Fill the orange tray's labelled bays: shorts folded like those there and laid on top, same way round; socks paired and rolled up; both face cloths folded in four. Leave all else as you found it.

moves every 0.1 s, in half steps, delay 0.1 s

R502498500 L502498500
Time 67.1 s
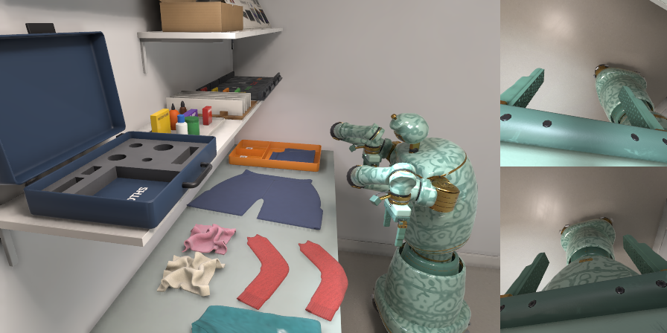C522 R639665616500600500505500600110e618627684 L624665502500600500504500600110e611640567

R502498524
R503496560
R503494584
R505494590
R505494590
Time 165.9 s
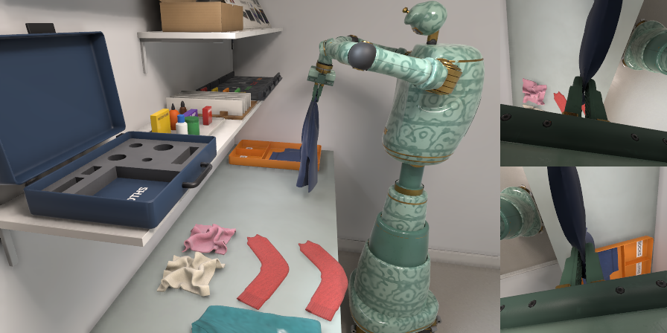C522 R579578660479598499404479519007e632523721 L573576629481598509596521481006e596523552

hold
hold
hold
R498498500 L498498500
R484498503500502502500 L484498503500502500500
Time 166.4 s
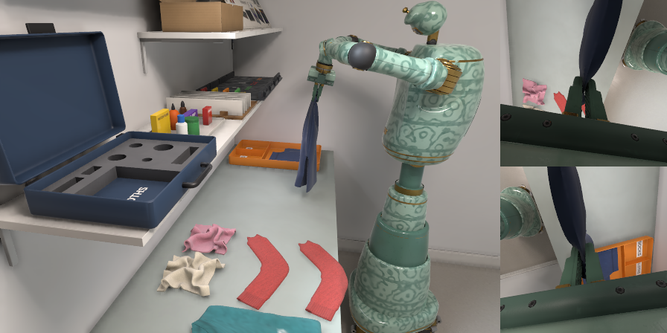C522 R579578661479598499404479519007e632523721 L572576629481598509596521481006e596523552

R471498506500504502500 L471498506500504500500
R463498507500504500500 L462500505
R460500506500504500500 L458500506500504502500
R460502506 L461502508
R463504507 L463504509
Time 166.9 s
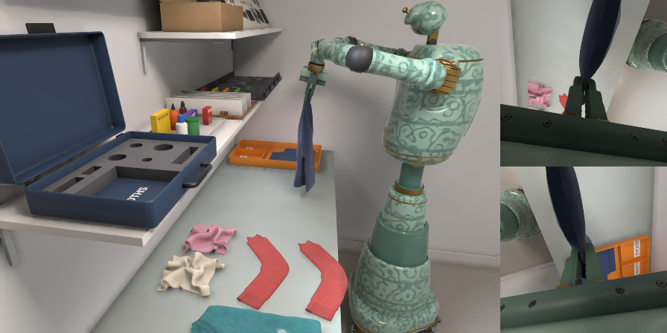C522 R570578662479598499404480521007e630525718 L563577630481598510595521478006e595525555

R465506509 L463506509
R469510508 L467510507
R488518502 L486518503
R511526496 L506524499
R527526495 L521526494
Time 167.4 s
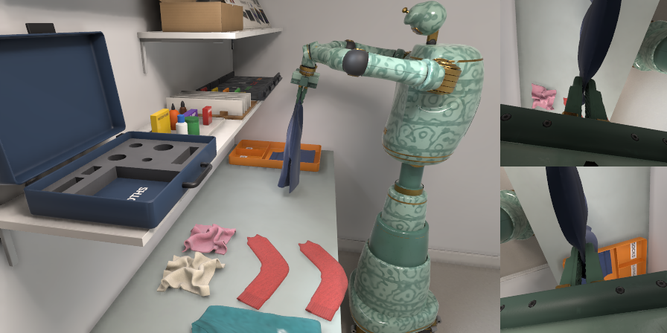C522 R563582664479598500405479521007e627529714 L556580632481598510595521478006e594529560

R533524493 L531524494
R535522493 L535522493
R535520493 L533522491
R535520493 L535520491
R535520493500500498500 L535520493500500498500
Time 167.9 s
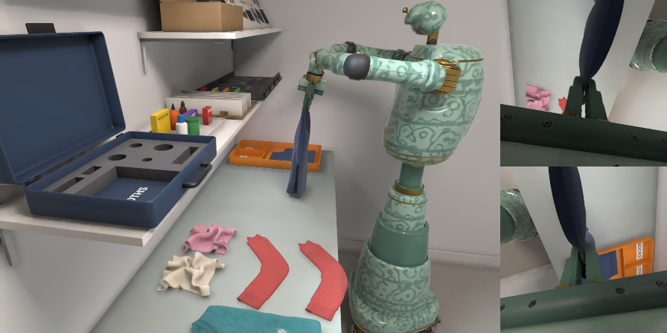C522 R573589662478598500405479521007e629531719 L565588630480598510595522478006e594532554

R535520493 L537520493
R535520493499500496500 L537520493499500496500
R537520493 L535520491499500496500
R537518493499500496500 L535520491499500496500
R535518493499500496500 L537520493499500496500
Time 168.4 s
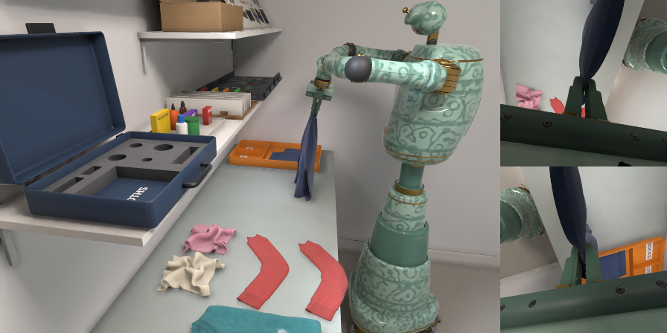C522 R581594660480598499404481521007e630533721 L573593628483598510596519478006e595534552

R535520493499502496500 L537520493
R537522493499502496500 L535520493497500496500
R537520493499500496500 L535520491
R535518493 L537520493499502496500
R535520493499500496500 L537520493
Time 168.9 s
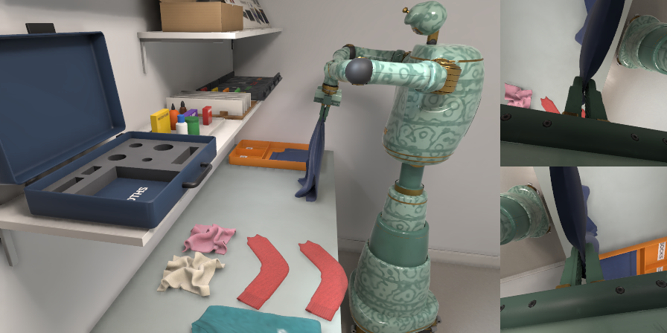C522 R590600658483599498404484522007e631534723 L583599626485599509596516478006e595535550

R535520493 L535520491499500496500
R535520493499500496500 L535520491499500496500
R535520493 L535520493499500496500
R535522493499500496500 L535522493
R535520493 L535522491499500496500
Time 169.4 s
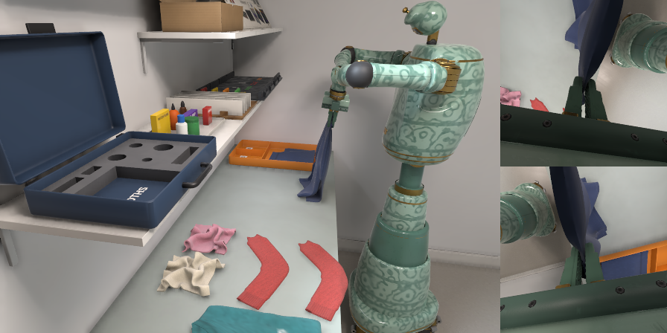C522 R599606656486599498403486522007e631537724 L592605624488599508597513478006e595538548

R535520493500500498500 L535520491
R535520491499500496500 L535520493499500496500
R533520493 L533520493
R522512496 L522512496
hold
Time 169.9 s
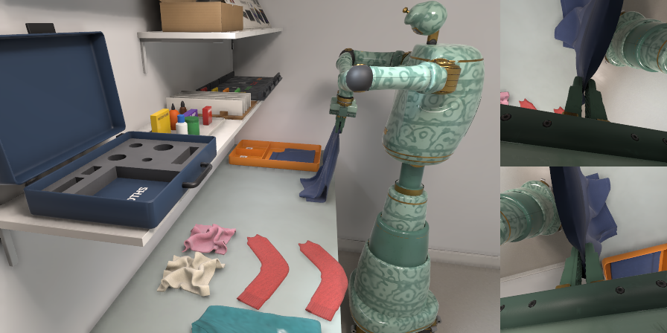C522 R608612654488599497403489522007e631540724 L601611622491599508597511478006e595541548

hold
hold
hold
hold
hold
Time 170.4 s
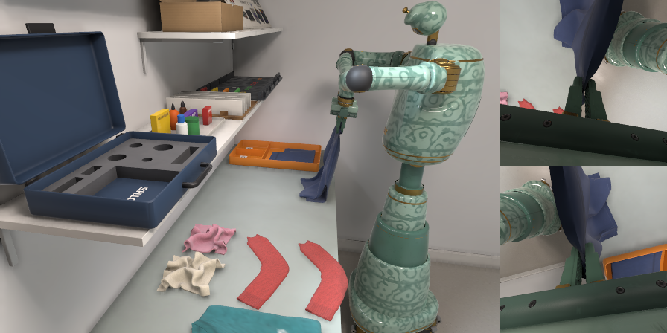C522 R608612654488599497403489522007e631540723 L601611622491599508597511478006e595541548

hold
hold
hold
hold
hold
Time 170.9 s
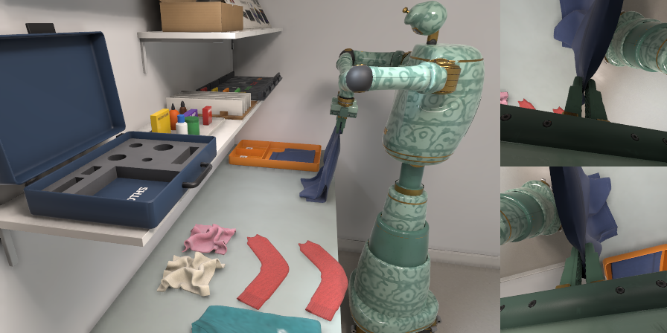C522 R608612654488599497403489522007e631540723 L601611622491599508597511478006e595541548

hold
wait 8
R513506502500502498500 L512508500498502498500
R525514501500504498500 L525516501
R531518502500504498500 L529520502500504498500
R533520502500504498500 L529520502500504498500
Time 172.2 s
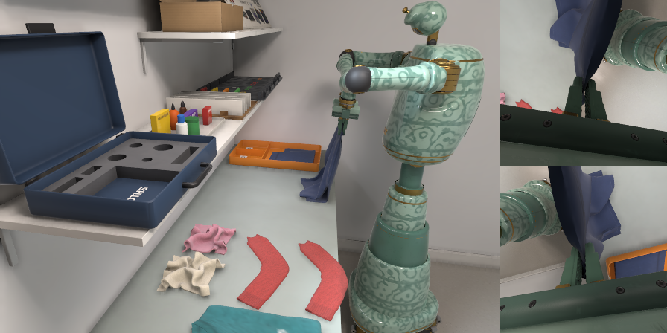C522 R612615654489599497403490523007e631541724 L605614623492599507597509476006e594543549

R533520502499504496500 L529520502500504498500
R531518502 L529520502500504498500
R531518502500504498500 L527518503500504498500
R531518502500504498500 L529520502500504498500
R529518502 L529520502499502496500
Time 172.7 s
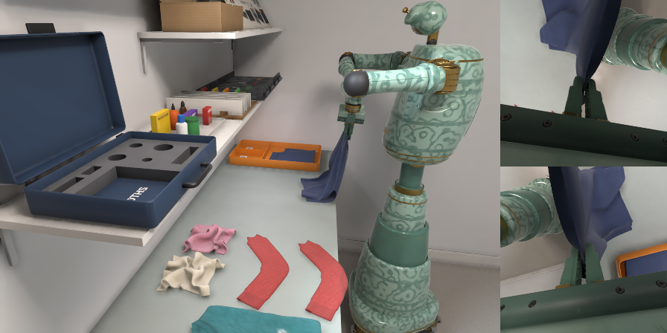C522 R620620654491600497404492527007e632545725 L612619623494600507596508473006e594547552

R529520504500502498500 L527520503
R529522504 L525522505
R527522505499500496500 L525522505500500498500
R525522505 L525522503
R527522505 L525522503500500498500
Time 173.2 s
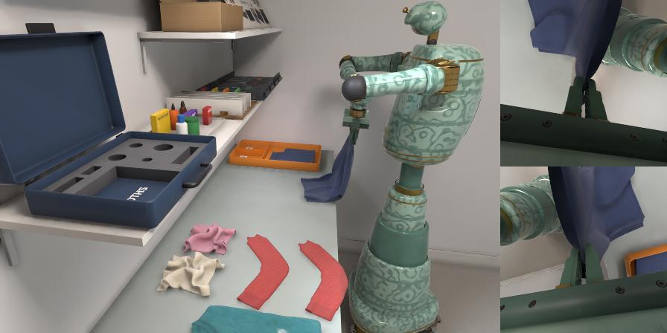C522 R628627655493600496404494527007e633550726 L619626624496600507596505473006e594552556

R527522505500500498500 L525522505
R527522505 L527522503500500498500
R527522505500500498500 L527522503
R525520503 L523520504500500498500
R516512501502502498500 L515512503
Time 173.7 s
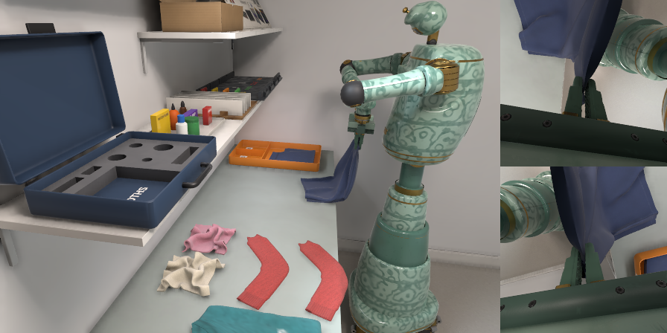C522 R635633656494600496404496527007e635555727 L626632625498600506596504473006e595557560

hold
hold
R500498500
hold
hold
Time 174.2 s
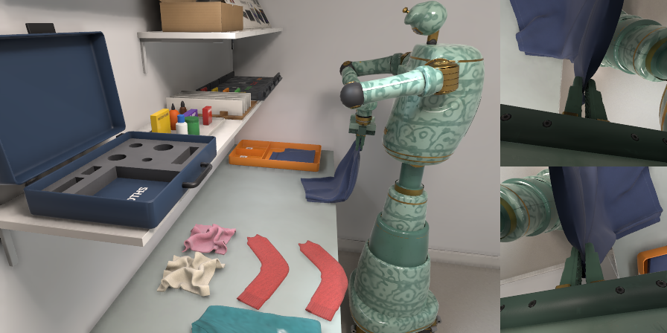C522 R635633656495600497404496528007e634556727 L626632626498600506596504473006e595557561

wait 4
R500494490500502500500 L498496488500504500500
R498490478500504500500 L493492477500506500500
R496490470500506500500 L490488471500506500500
R496490470500506500500 L490488471500506500500
R497488472500506500500 L491490473500506500500
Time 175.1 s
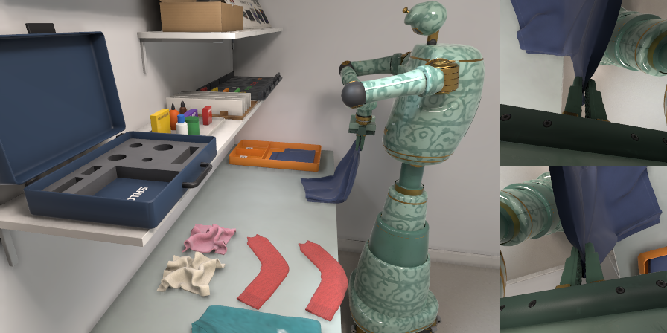C522 R634632652495600497405496530007e631555721 L624630621498600507595504469006e595555554

R497488474500506500500 L491490475
R497492472 L493492473498504500500
R494494471500502500500 L492494471
R495496473 L492496471
R493496473 L492496471
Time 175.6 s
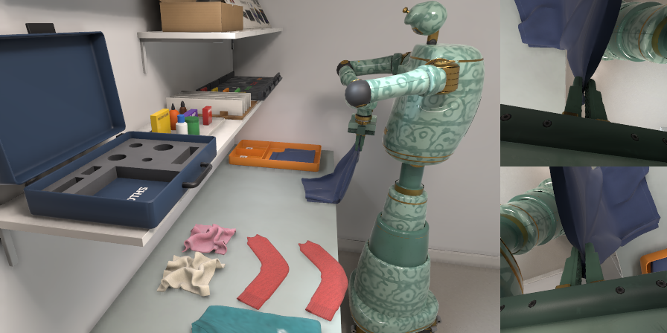C522 R633630645495600497406496534007e627554715 L622629615498600506594504466006e596553547

R492496471 L493496473
R492496471 L493496473
R492496471 L492496471
R493496473 L493496473
R497498484 L495498483
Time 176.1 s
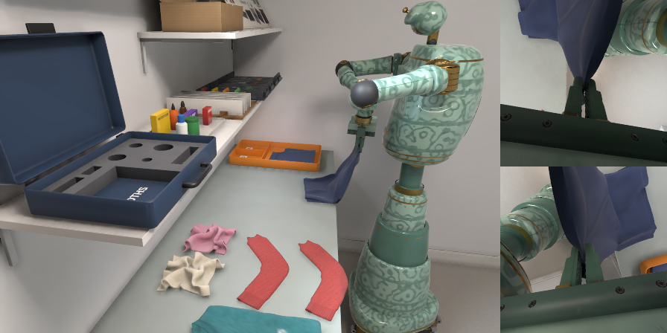C522 R631629637495600497406496534007e624553707 L620628607498600506594504466006e598552538

L499498494
hold
hold
hold
hold
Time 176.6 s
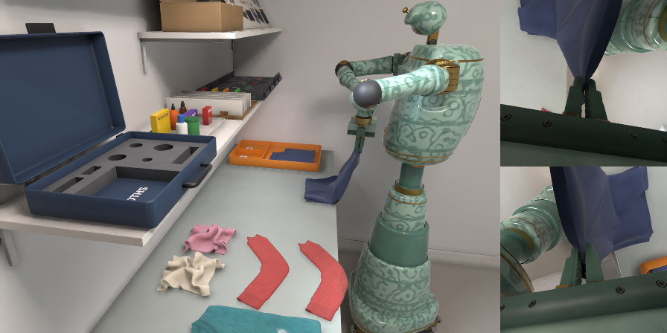C522 R630629635494600497406496534007e623553705 L619628605498600506594504466006e599552536

hold
R488504513500494500500 L494508513500492500500
R474510525500486500500 L487516529500482500500
R470514533500484500500 L483518536500478498500
R469514531500484500500 L480518533500480498500
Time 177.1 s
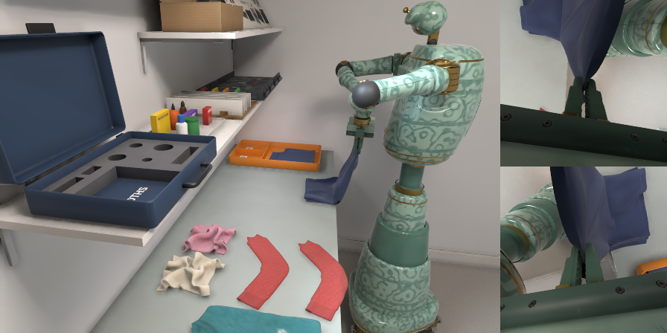C522 R628630638495600497404496529007e624554709 L618630608498600506596504472006e598553539

R468514525500488498500 L474518522500488498500
R465516519500492498500 L468516513
R464518515500496498500 L465516509501500496500
R462518514499498496500 L465518511
R462516512499500496500 L464518511499500496500
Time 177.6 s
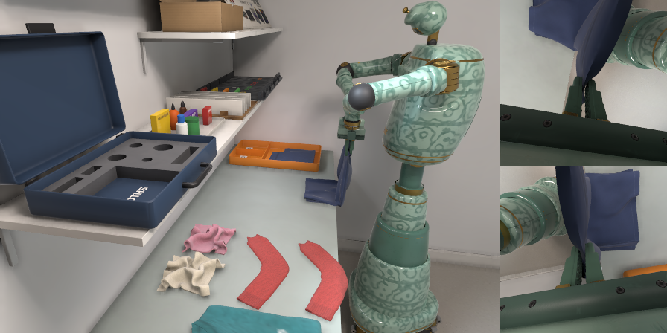C522 R618635645497600496402498519007e628557715 L609635614501600506598500481006e597556544

R462518512497500496500 L464516511499500496500
R462518512497500496500 L465516511499500496500
R462518512499500496500 L465516511499500496500
R463520509499500496500 L465518509499500496500
R463522509499500496500 L467522509
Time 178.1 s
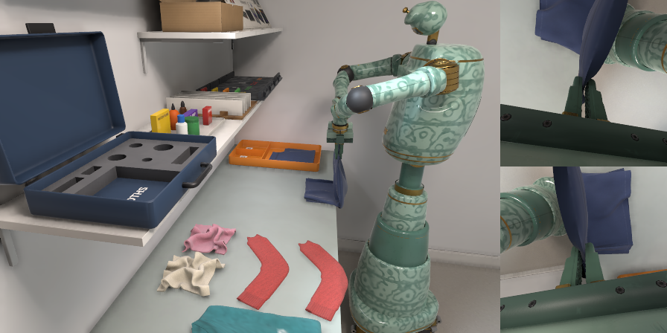C522 R607640648502600495402503519007e628561715 L599640617505600504598496481006e597559547

R465524507499500496500 L469524506500500498500
R467524507 L469524506499500496500
R467526507500500498500 L469526508
R465526507499500496500 L469526508500500498500
R467526507497500496500 L469524506499500496500
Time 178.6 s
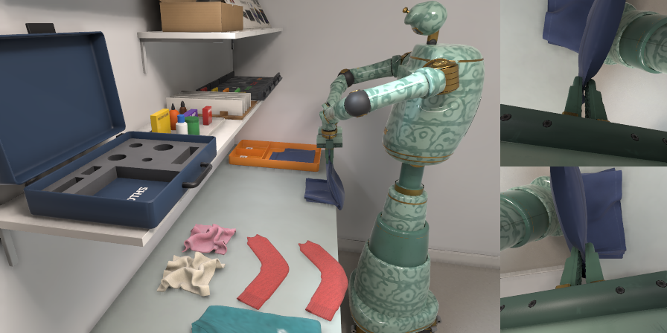C522 R597648650506600494402507519007e628566711 L590647619508600503598493481006e597564552

R467526507498500498500 L469524506
R467528507500500498500 L469524508502500498500
R467524507500500498500 L471524506502500498500
R480514504500500498500 L482514504500500498500
hold
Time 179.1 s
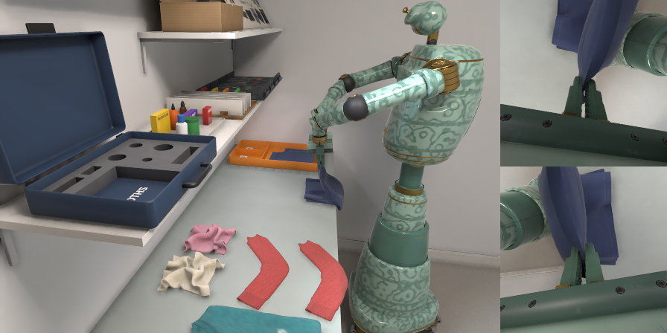C522 R589654652509599493402510519007e628570706 L583653621511599503598490481006e598568557

hold
hold
hold
hold
L500498500
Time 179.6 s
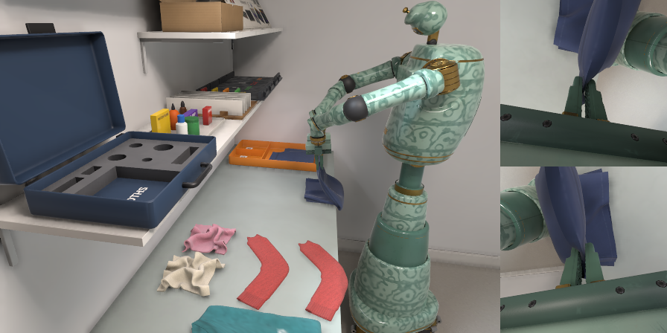C522 R588655653509599493402510519007e628571706 L582654621511599503598489481006e598569557

R500498500e499506504 Le499504494
Re497508505
Re497508507 Le495506493
R500496500e497506507 Le495506493
Re496508509 L500498500e495508493
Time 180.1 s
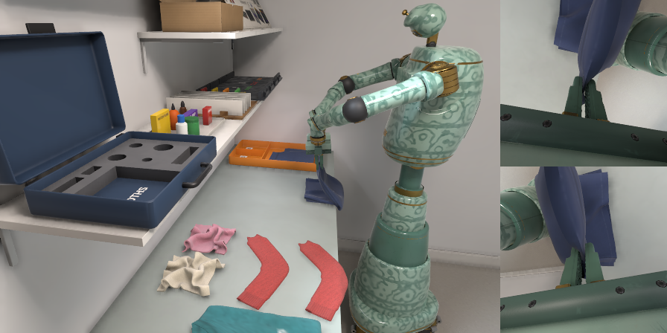C522 R588655653509599493402510519007e627573707 L582654621511599503598490481006e597570556

Re496510509 L500496500e492510491
Re494512511 Le492510491
Re494512511 Le492512491
Re494512511 Le492514491
Re492514512 Le492514491
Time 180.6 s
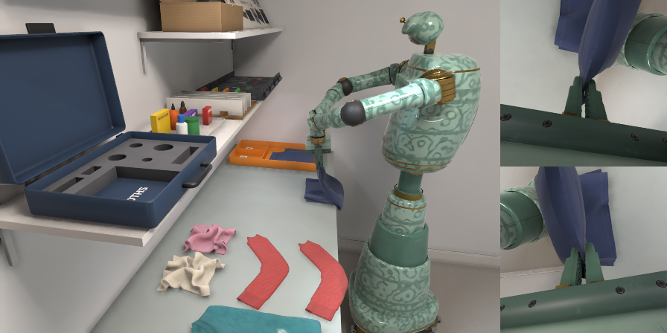C522 R588655653508599493402510519007e626575709 L582653621511599503598490481006e595573555

Re492514512 Le490514492
R502498502e492516512 Le490514492
Re492516512 Le490514492
Re492516510 Le490516492
Re492516510 Le490516492
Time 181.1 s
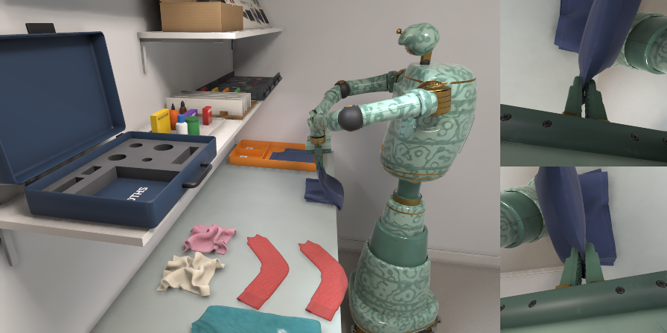C522 R588655653509599493402510519007e624580713 L582653621511599503598490481006e592578552

Re491516508 Le490516492
Re491516508 L500498500e491516494
Re491516508 Le491516494
Re491516508 Le491516494
Re491516508 Le491516494
